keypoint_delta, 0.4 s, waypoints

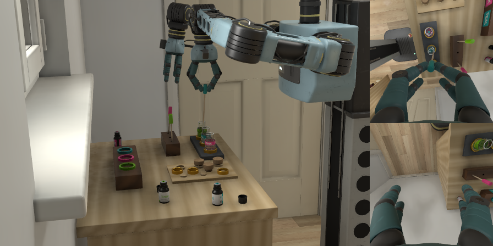R -59 320 1818, -17 99 -1, 7 0 -100, 112, tips 19 -66 131, 19 66 131, -19 66 131, -19 -66 131. L 52 320 1604, 0 100 0, -100 0 -2, 6, tips 19 11 131, 19 -12 132, -19 -24 131, -19 24 131. Base. Camera 522, -1 26 96, 100 3 0

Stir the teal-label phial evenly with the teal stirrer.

R500500500 L490538494527501515515497514t500489495i500516492m500500500r500500500 B500500500
